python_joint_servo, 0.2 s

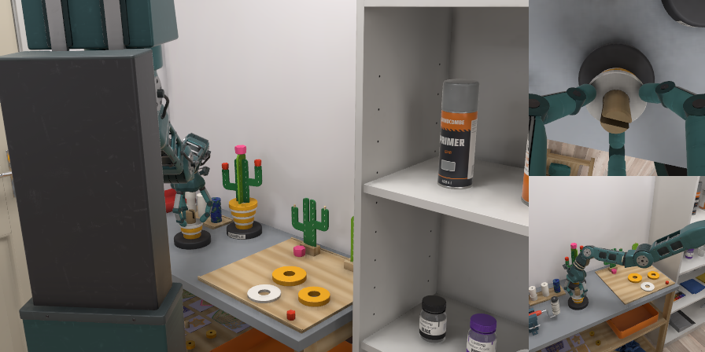R joints -3 47 44 26 -59 138, 672 69 78, 1 0 -100, -79 -62 -1, 51, tips 0 -33 152, 30 17 152, -29 17 152. Torso joints 713. Base. Camera -955 -389 724, 94 14 -30, 13 -99 -3
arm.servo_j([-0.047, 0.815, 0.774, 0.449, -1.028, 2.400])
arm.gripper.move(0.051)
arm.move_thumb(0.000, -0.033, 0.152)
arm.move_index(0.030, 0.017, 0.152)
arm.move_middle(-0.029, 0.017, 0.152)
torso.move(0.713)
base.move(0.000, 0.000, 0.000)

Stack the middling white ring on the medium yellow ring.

arm.servo_j([-0.046, 0.814, 0.770, 0.451, -1.022, 2.396])
arm.gripper.move(0.036)
arm.move_thumb(0.000, -0.025, 0.150)
arm.move_index(0.018, 0.011, 0.148)
arm.move_middle(-0.018, 0.011, 0.148)
